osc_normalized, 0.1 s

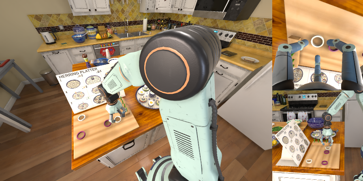R 389 138 71, 0 -1 -100, 27 96 -1, 58, tips 0 -37 146, 32 19 146, -32 18 146. Base. Camera 45 172 616, 64 -33 -70, -47 -89 0

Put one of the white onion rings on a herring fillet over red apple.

[-0.001, 0.001, -0.057, 0.000, 0.000, 0.000, 0.19, 0.000, 0.000, 0.000, 0.000, 0.000, 0.000, 0.000, 0.000, 0.000, 0.000, 0.000, 0.000]
